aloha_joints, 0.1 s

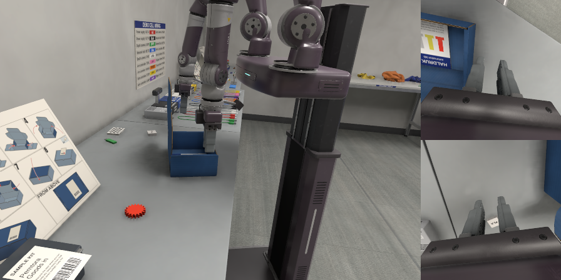R joints 29 12 81 74 14 12 -38, 319 -323 130, 4 3 -100, 9 100 3, 26. L joints -15 4 83 91 53 2 -38, 270 125 137, 0 -3 -100, -1 100 -3, 26. Torso joints 876. Base. Camera 415 946 478, -17 -92 -36, -99 15 6
[-0.258, 0.077, 1.447, 1.586, 0.930, 0.037, -0.657, 0.28, 0.512, 0.213, 1.420, 1.285, 0.238, 0.204, -0.655, 0.27, 0.876, 0.000, 0.000, 0.000]

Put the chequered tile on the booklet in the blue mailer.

[-0.260, 0.084, 1.440, 1.589, 0.930, 0.034, -0.655, 0.28, 0.486, 0.347, 1.300, 1.207, 0.144, 0.252, -0.510, 0.27, 0.876, 0.000, 0.000, 0.000]
